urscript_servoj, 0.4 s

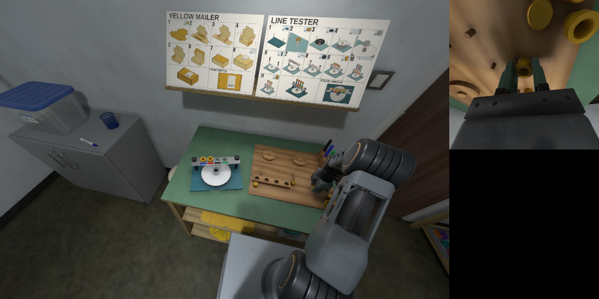R joints 23 51 95 0 35 69, 508 -186 40, -1 1 -100, -100 3 1, 29. Torso joints 548. Base. Camera 17 184 774, 65 15 -74, 22 -98 0
servoj([0.3941, 0.8815, 1.6505, 0.0027, 0.6193, 1.2064])
rq_move(178)
set_torso([0.548])
set_base([0.000, 0.000, 0.0000])

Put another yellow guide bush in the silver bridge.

servoj([0.3810, 0.8267, 1.6837, 0.0026, 0.6409, 1.2196])
rq_move(206)
set_base([0.000, 0.000, -0.0001])
